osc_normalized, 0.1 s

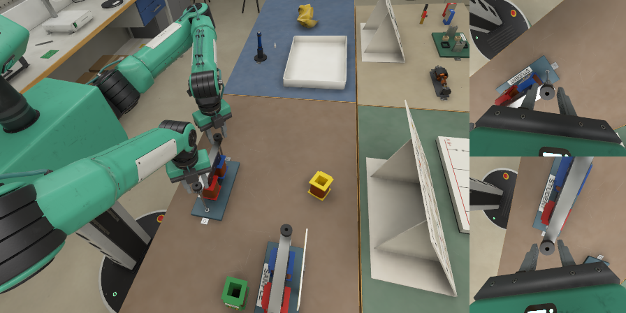R 389 111 963, -1 0 -100, 78 62 -1, 40. L 363 311 961, 0 0 -100, 60 80 0, 40. Base. Camera 730 -217 1590, -34 56 -76, 92 38 -13

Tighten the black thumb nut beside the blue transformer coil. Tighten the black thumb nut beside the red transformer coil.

[0.000, 0.002, 0.005, 0.000, 0.004, 0.312, 0.27, 0.000, -0.001, 0.004, 0.000, 0.001, 0.314, 0.27, 0.000, 0.000, 0.000]
